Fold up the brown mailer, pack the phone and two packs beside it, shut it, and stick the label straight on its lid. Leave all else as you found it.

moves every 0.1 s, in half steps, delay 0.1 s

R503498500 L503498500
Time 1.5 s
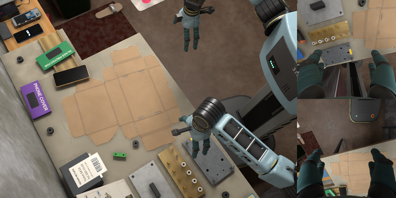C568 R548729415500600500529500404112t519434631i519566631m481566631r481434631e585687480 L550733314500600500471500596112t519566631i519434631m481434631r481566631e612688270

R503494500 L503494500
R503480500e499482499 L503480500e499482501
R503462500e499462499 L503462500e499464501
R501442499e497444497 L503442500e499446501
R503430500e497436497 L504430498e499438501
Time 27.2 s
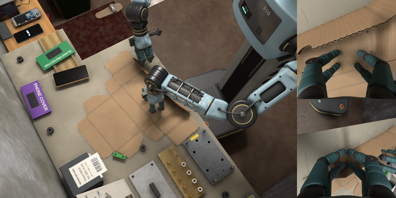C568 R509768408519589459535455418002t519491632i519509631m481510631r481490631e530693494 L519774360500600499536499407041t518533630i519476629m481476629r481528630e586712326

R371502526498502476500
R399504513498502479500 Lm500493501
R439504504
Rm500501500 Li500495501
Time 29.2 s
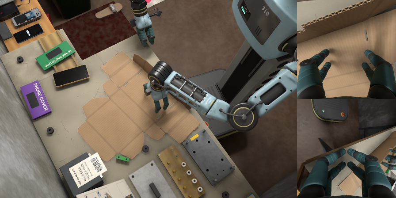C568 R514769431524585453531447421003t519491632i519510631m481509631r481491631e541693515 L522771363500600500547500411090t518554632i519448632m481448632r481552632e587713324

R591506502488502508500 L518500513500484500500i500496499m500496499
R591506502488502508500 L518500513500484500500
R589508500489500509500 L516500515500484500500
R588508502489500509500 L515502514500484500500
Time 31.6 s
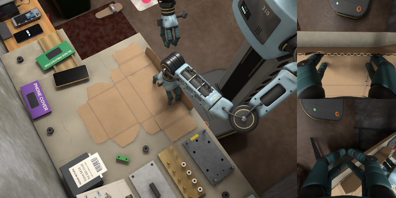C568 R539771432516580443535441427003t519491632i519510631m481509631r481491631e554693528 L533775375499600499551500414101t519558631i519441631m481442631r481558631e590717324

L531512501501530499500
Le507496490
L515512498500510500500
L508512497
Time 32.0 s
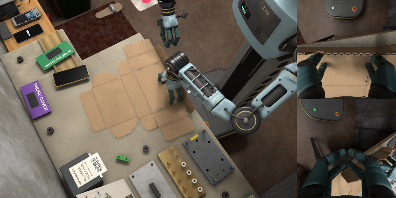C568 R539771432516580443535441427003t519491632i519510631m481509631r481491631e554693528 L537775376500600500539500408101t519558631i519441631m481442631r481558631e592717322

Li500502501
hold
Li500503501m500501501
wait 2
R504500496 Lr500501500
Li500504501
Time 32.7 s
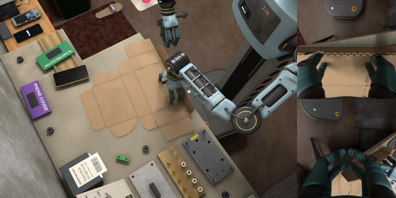C568 R539771432516580443535441427003t519491632i519510631m481509631r481491631e554693528 L537775376500600500538500407101t519558631i519441631m481441631r481558631e591716322

Lt500501500
Li500504500m500502500
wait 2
R478500491500498500500 L506518497i500504501
R454502485500496500500e469502474 L506524497
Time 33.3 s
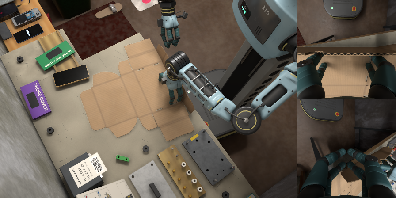C568 R540771432516580443535441427003t519491632i519510631m481509631r481491631e553693528 L537775376500600500538500407100t519558631i519442631m481442631r481558631e591716322

R434502480e460502466
R427502476
R432500470
R439500463
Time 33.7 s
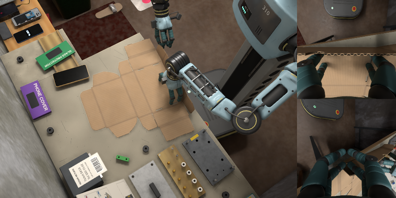C568 R532772429517580443536441428003t519491632i519510631m481509631r481491631e549694523 L537775376499600500538500407100t519558631i519442631m481442631r481559631e591717322

R450500454 Li500503502
R460498449
R474498460
hold
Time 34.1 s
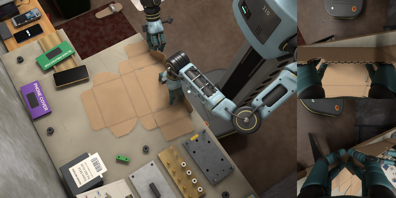C568 R523772423517580443536441428003t519491632i519510631m481509631r481491631e543695517 L537775376499600500538500407100t519558631i519442631m481442631r481559631e591717322

Lr500499500
Lt500500501m500501501
hold
hold
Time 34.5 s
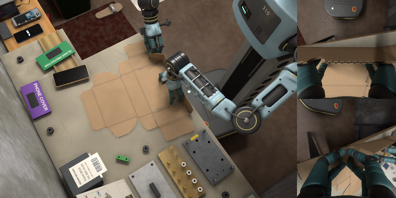C568 R521772421517580443536441428003t519491632i519510631m481509631r481491631e541696515 L537775376500600500538500407100t519558631i519442631m481442631r481558631e591717322

R491498478511500499500 Lt500499500
R483494457521502500500
R471492430531502499500e441484408
R471490414534502498500e438482389
R493492410525500499500m500501501e449486393 Li500503501m500501500
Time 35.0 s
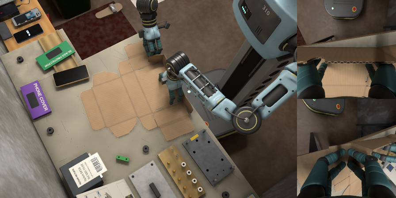C568 R519771416517585450536447423003t519491632i519510631m481509631r481491631e536695508 L537775376500600500538500408100t518558631i519442631m481442631r481558631e591717322

R523494415m500501500e465490417
R558498437
R576498458
R566500479
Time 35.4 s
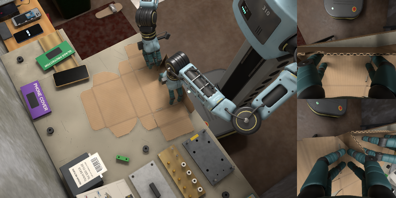C568 R521770403518590459535456418002t519491632i519509631m481510631r481491631e530693494 L537775376500600500538500407100t519558631i519442631m481442631r481558631e591717322

hold
R517500496 Lt500499501
R507500498501500499500
Rt501500499 Lr500499501
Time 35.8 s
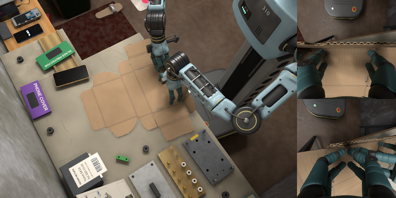C568 R528770401517590459535456418003t518490632i519510631m481510631r481491631e529692493 L537775376500600500538500407100t519558631i519442631m481442631r481558631e591717322

hold
hold
R496500502
R464498513
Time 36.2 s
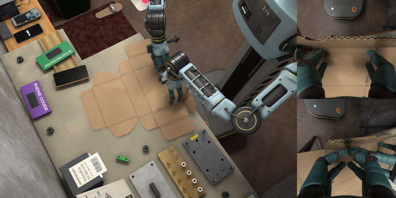C568 R529770401517590460535456417003t518490631i519510631m481510631r481491631e529692493 L537775376500600500538500407100t518558631i519442631m481442631r481558631e591717322

R426494527
R404488548
R397482563 L506520497
R395484564500502494500e507500520 L506498497
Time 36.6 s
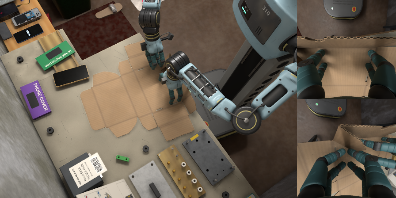C568 R520769404518590460535456417003t519490631i519510631m481510631r481491631e530693495 L537775376500600500538500407100t518558631i519442631m481442631r481558631e591717322

R388488555498502487500e500506497 L501474493t500494500i500508500m500507500r500494500
R380496536496502480500e488520459 L480470474t500489500i500512500m500512500r500489500
R382500522496500478500e483528430 L455470454t500489500i500511500m500512500r500489500
R414500511498500482500 L436484439500498500500t500489500i500511500m500512500r500489500
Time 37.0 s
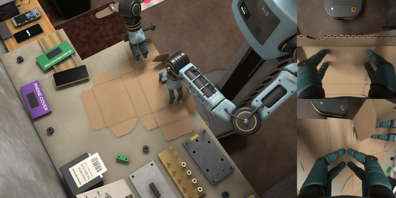C568 R503768413523588459532454417003t519490631i519510631m481510631r481491631e530694496 L537772375500600500538500407088t518552631i519448631m481447631r481553631e591716321

L429494432t500494500i500510500m500510500r500491500
L428502434t500481498i500530496m500530496r500470496
L438508440499498501500t500496500i500505500m500506500r500494500
L457508458t500503500i500495500m500495500r500504500
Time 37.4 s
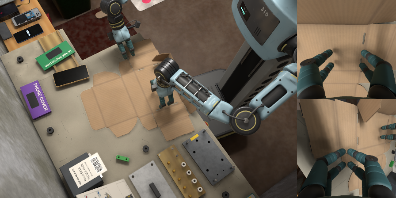C568 R492768414530586458528450418003t519490631i519510631m481510631r481491631e529697488 L526771365501600500538500408058t518538631i519464631m481464631r481537631e589713322

Lm500487501
Lt500504500
hold
R503500500
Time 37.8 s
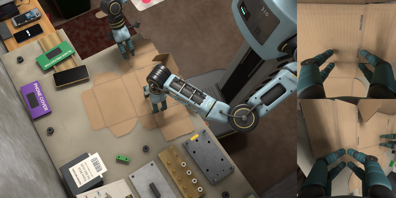C568 R492768414530586458528450418003t519490631i519510631m481510631r481491631e529697488 L520772360500600500539500408064t518541631i519461631m481460631r481540631e588712323

hold
hold
hold
L501502499
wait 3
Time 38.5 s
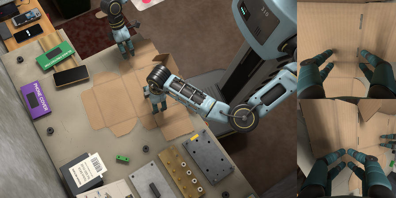C568 R492768414530586458528450418003t519490631i519510631m481510631r481491631e529697488 L520772360500600499539500408065t518541631i519460631m481459631r481541631e588712323

hold
L506506500
R503500500 L506516500
R506514500 L506528500
R507526498500502500500 L503534500
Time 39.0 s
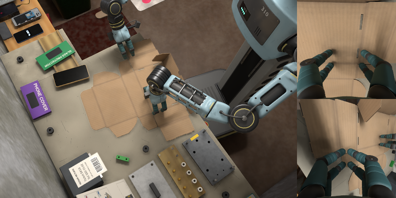C568 R492768414530586458528450418003t519490631i519510631m481510631r481491631e529697488 L521774360500600499539500408065t518541631i519460631m481459631r481541631e588713323

R507532498 L503528500
R504530496 Li500499500
R504522487
R506512478 Lt500499500i500498501
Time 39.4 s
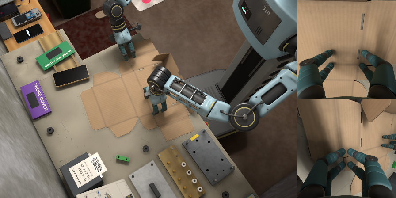C568 R493772414529586458527450418003t519490631i519510631m481510631r481491631e529699487 L521774360499600500539500408065t518542631i519460630m481460631r481541631e588713324

R506498481
R506486484 Li500497501m500498500
R506476484 Lt500498501m500497501
R508468483r500504499 Li500496501
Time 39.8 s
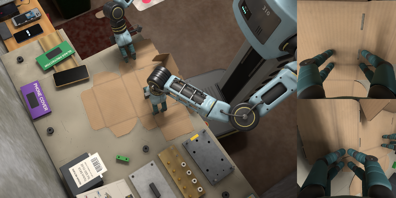C568 R493772412529586458527451417003t519490631i519510631m481510631r481486632e529699486 L521774360499600500539500408065t518542631i519461630m481460631r481542631e588713324

R510456477r500507498
R513450468r500510497e496474496 Lt500497501
R517450458r500513496e495474490 Li500495502m500496501
R522454447r500517495e493476480
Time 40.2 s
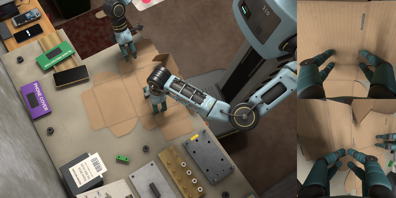C568 R494765410528586458527451417003t519490631i519510631m481510631r481480634e528697486 L521774360500600500539500408065t518542631i519461631m481460631r481542631e588713324

R527464438r500520494e493484475 Lr500498501
R529476429r500523493 Lt500496500i500494501r500498500
R533492422r500523492 Li500493501m500494500
R531506425r500511496 Lt500495500i500492501
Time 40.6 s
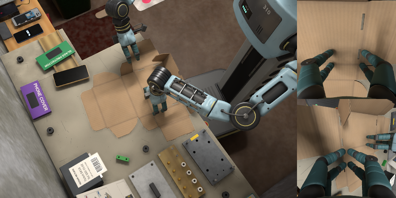C568 R498759402528587459527452417003t519490631i519510631m481510631r481497628e527692484 L521774360499600500539500408065t519542631i519461631m481460631r481541631e588713324

R525514434m500498500r500503500
R524520441r500494503
R520534448m500497499r500491504
R518544454 Lr500501501
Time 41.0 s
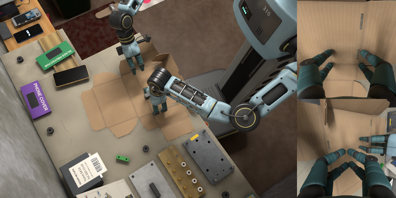C568 R502761391529586458528451417003t519490631i519510631m481512632r481497629e527694476 L521774359500600500539500408065t519541631i519459631m481457631r481540631e588713323

R514558464r500495502e506526464 Lm500499500
R507564474r500497501e506528464 L501522501i500494500
R505552486 L501500501t500497501r500501501
L501476499501500501500m500501500
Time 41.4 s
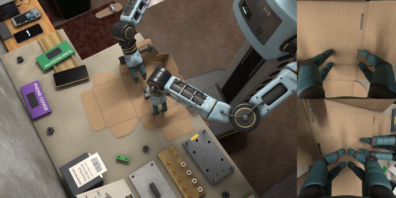C568 R505769386530586458527450418003t519490631i519510631m481510631r481491631e527698470 L521774359500600500539500408065t519541631i519459631m481456631r481540631e588713324

L503460481516500504500r500502501
L508450459530500506500t500494500i500501500m500504500r500496500
L518458435541500508500i500503500m500505500r500496500
L522474420547500508500t500495499i500504500r500496499
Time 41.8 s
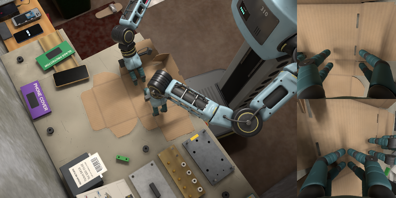C568 R504772385530586458527450418003t519490631i519510631m481510631r481491631e528700469 L521769356499600509539509408064t519536632i519455631m481458631r481539632e590712320

L520488410549498509500t500495500i500504500m500505500r500496500
L518494406549496509500t500495500i500504500m500505500r500495500
L517496407547496508500t500495500i500504500m500505500r500495500e558502463
L520496413544496508500t500494500i500505500m500505500r500495500
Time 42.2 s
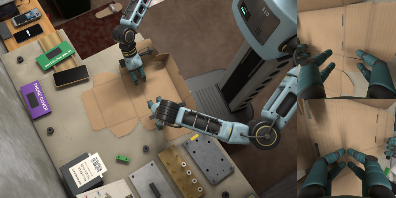C568 R504772385529586458527450418003t519490631i519510631m481510631r481491631e528700469 L524767343494594534539534414054t519530631i519460631m481464631r481534631e602713311

L516498436533498506500t500494500i500505500m500505500r500495500
Lt500494500i500505500m500505500r500495500
Lt500494500i500505500m500505500r500494500
Lt500494500i500505500m500505500r500494500
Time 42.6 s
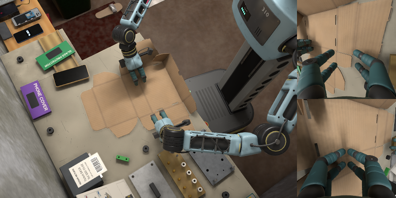C568 R505772385529586458527451417003t519490631i519510631m481510631r481491631e528700470 L526766333490586550539550422041t519522631i519465631m481469631r481529632e608713307

Lt500494500i500505500m500505500r500494500
Lt500494500i500505500m500505500r500494500
L503498503t500494500i500505500m500506500r500494500
Lt500494500i500506500m500506500r500494500
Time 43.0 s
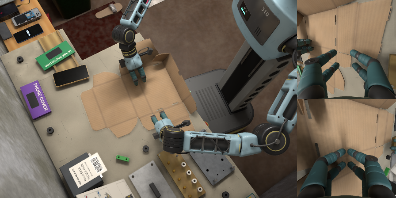C568 R504772385529586458527451418003t519490631i519510631m481510631r481491631e528700469 L526766333490586550539550422028t519515631i519470631m481475631r481522631e608713307

R502500504 Li500506500m500506500r500494500
Li500506500m500506500r500494500
Li500506500m500506500r500494500
Li500506500m500506500r500494500
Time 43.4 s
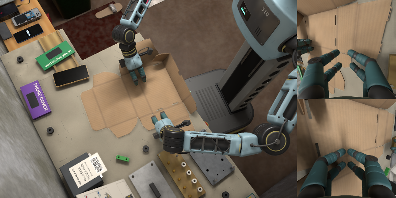C568 R504772385529586458527451418003t519490631i519510631m481510631r481491631e528700470 L526766333490586550539550422017t519510631i519477631m481482631r481515632e608713307

R503498503 Li500506500m500506500
Li500506500m500506500
Li500506500
R503500500503498506500 Li500506500
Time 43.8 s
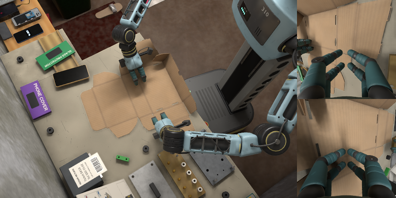C568 R505772385529586458527451418003t519490631i519510631m481510631r481491631e528700470 L526766333490586550539550422010t519510631i519484631m481489631r481510631e608713307

R504500498512498516500 Lt500499499i500502499m500502499r500498499
R506500497520496526500 L501512501t500500499i500504500m500501500r500499500
R507500495524496533500 L504532501500498500500i500503500
R507500495527496533500 L504546501
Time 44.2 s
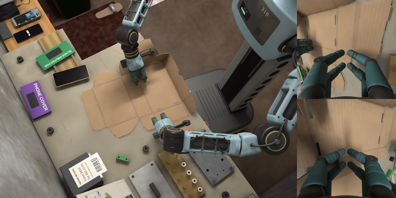C568 R505772385522591464532458415003t519490631i519510631m481510631r481491631e527698469 L526767333490586550539550422005t519509630i519489631m481491631r481509631e608713307

R506504497531498526500 L504544504t500500501
R506510497528500517500 L500532508
R503518500e505492459 L495516517
R501520501509500505500 L493502523
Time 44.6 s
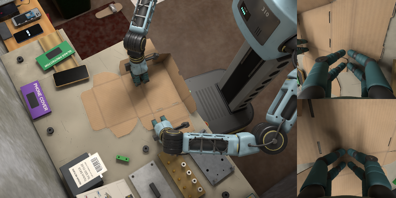C568 R505774385510597478538476411003t519490631i519510631m481510631r481491631e527693464 L526773334490586550539550423003t519510631i519490631m481491631r481508631e608716308

Rt499500501 L494490522r500502500
Rt499499501 L495482517r500502500
R503516500t499497502r500496502 L494474516
L491464519r500497499
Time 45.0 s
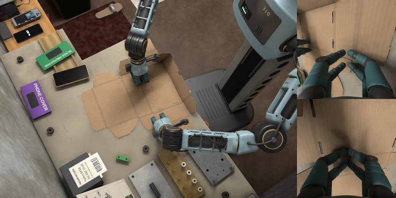C568 R505774385508598481538479410000t519493629i519510631m481510631r481494629e528691461 L525772336490586550540549423003t519510631i519490631m481491631r481514632e607716309

Rt499495503r500494503 L488454525r500494498
L485452535r500490498
Rt499494503r500493503 L482452546r500487497
Rr500493503 L478458556r500483495
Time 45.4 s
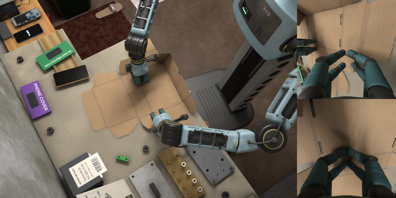C568 R505774385508598481538480410001t519493630i519510631m481510631r481493630e528691461 L524765339490587549540549422003t519510631i519490631m481491631r481522634e606714309

Rt499494503r500493503 L475468566r500478494
Rt500495503 L472482572r500475492
Rt500495503r500494503 L471498573r500475492
L472516572r500485495
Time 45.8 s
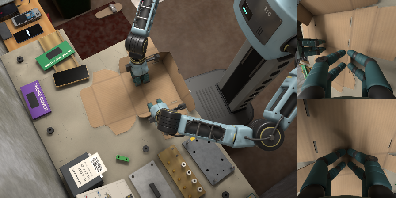C568 R505774385508598481538480410003t518491631i519510631m481510631r481490631e528691461 L521759347489587548540548422003t519510631i519490631m481491631r481504628e603713310

L473522562r500496500
L477530555m500504498r500504503
Rt500493503 L481538548m500505498r500508505
L482552540m500505498r500512506e479512526
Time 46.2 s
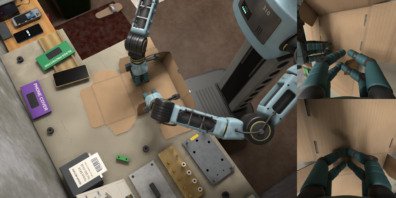C568 R505774385508598481538479410001t518492631i519510631m481510631r481492631e528691461 L516762358490586550539550422003t519510631i519490631m481485633r481494624e597715315

L487564532r500515507
Rt500492503r500492503 L491558522m500506498r500511505
L495540512m500508498r500509504
Rt501492503 Lm500503499r500506502
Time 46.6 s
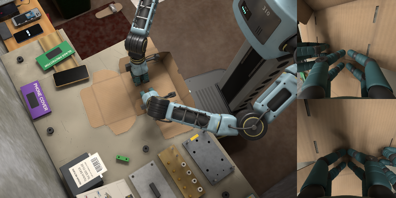C568 R505774385508598481538479410002t518492631i519510631m481510631r481491631e528691461 L514771362490586550539550423003t519510631i519490631m481489632r481507631e594717319

L499508501r500506502
Rt501492503 Lr500507502
Rr500493503 Lr500508503
R503516500497500497500 Lr500509503
R499504504488502489500 L496506504r500510504
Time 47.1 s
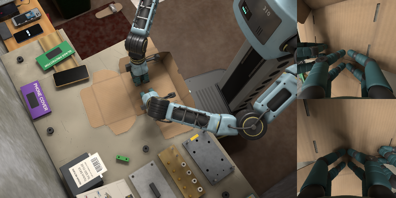C568 R505774385508598481538479410003t518491631i519510631m481510631r481490631e528691460 L514772362490586550539550423003t519510631i519490631m481491631r481506629e594718320

R498488509479502478500 L493508507500502500500
R495472514470504470500 Lr500511504
R492456520465504468500t500495501r500495502 Lr500512505
R487440532468504470500t500502499r500499500 L500506506r500514505
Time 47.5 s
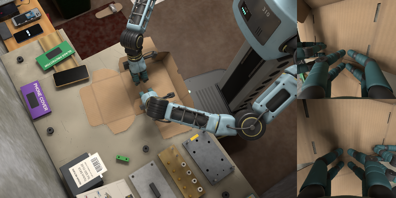C568 R505771385518594472534467412010t519484634i519510631m481510631r481485633e527693465 L513772363489586550539550422003t519510631i519490631m481490631r481505629e594718320

R482434549473504476500t500506498r500504498 Lr500515506
R472436572482502484500t500506498r500506498e500488571 Lr500516506
R463446594r500505498e505482578 L503508503500502497500r500516506
R455464614e509484579 Lr500517506
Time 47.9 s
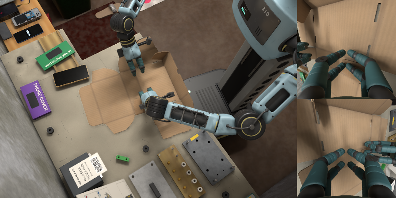C568 R502761393528587459527451417004t519489632i519510631m481510631r481488632e527694476 L513772363489586550538550422003t519510631i519490631m481490631r481506629e594718320

R453488620e512494570 Lr500518506
R461528602 Lr500519506
R472560572 L503508503
R490560529 Lr500520507
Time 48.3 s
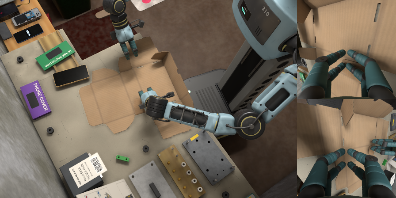C568 R495760410529586457527450418004t519490632i519510631m481510631r481490631e528693488 L513772363490586550538550422003t519510631i519490631m481490631r481506629e594718320

R504540493 Lr500521507
R514508470
R519486458 Lr500521506
R520472451 Lr500522506
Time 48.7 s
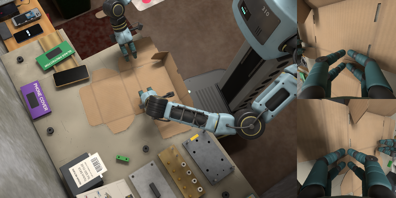C568 R495766410530586458527450418004t519490632i519510631m481510631r481490631e528696487 L513772363490586550538550422003t519510631i519490631m481491631r481507630e594718320

R522470447 Lr500523506
R524476444e494486471
R526486439e493490461 Lr500524507
R526498439
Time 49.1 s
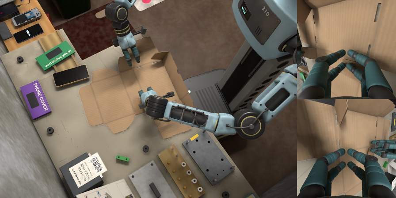C568 R498762402529586458527450418004t519490632i519510631m481510631r481490631e528695484 L513772363490586550538550422003t519510631i519490631m481491631r481507630e594718320

R526512439 Lr500525506
R523524445 Lr500525506
R520536451 Lr500526506
R517546461
